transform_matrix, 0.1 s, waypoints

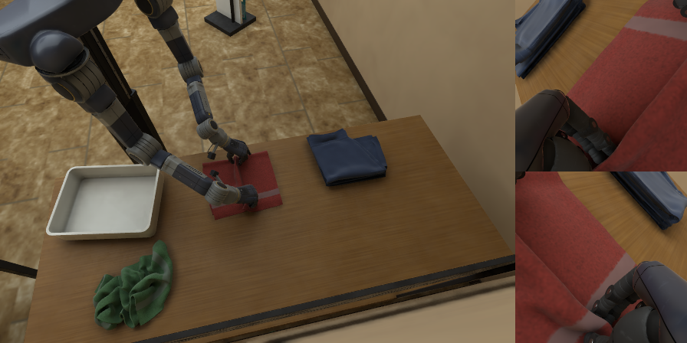R 526 -180 22, 0 1 -100, 69 73 0, 8, tips 15 31 124, 21 54 126, 4 55 125, -13 48 122, -28 50 109. L 433 -13 23, 0 0 -100, -98 -21 0, 19, tips 15 -15 124, 22 -49 125, 4 -49 126, -13 -47 122, -28 -90 109. Base. Camera 731 -618 1079, -17 48 -86, 95 31 -1
right matrix: -0.725 0.688 -0.002 0.526 0.688 0.725 0.005 -0.180 0.005 0.002 -1.000 0.022; gripper: 0.008; thumb: 0.015 0.031 0.124; index: 0.021 0.054 0.126; middle: 0.004 0.055 0.125; ring: -0.013 0.048 0.122; little: -0.028 0.050 0.109
left matrix: 0.213 -0.977 0.004 0.433 -0.977 -0.213 -0.004 -0.013 0.005 -0.003 -1.000 0.023; gripper: 0.019; thumb: 0.015 -0.015 0.124; index: 0.022 -0.049 0.125; middle: 0.004 -0.049 0.126; ring: -0.013 -0.047 0.122; little: -0.028 -0.090 0.109
base: 0.000 0.000 0.000

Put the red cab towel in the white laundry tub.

right matrix: -0.723 0.690 -0.003 0.526 0.690 0.723 0.003 -0.182 0.004 0.000 -1.000 0.027; gripper: 0.000; thumb: 0.018 0.058 0.114; index: 0.020 0.038 0.120; middle: 0.004 0.047 0.122; ring: -0.013 0.047 0.121
left matrix: 0.216 -0.976 0.002 0.431 -0.976 -0.216 -0.002 -0.012 0.003 -0.002 -1.000 0.027; gripper: 0.014; thumb: 0.015 -0.022 0.124; index: 0.021 -0.046 0.124; middle: 0.004 -0.047 0.125
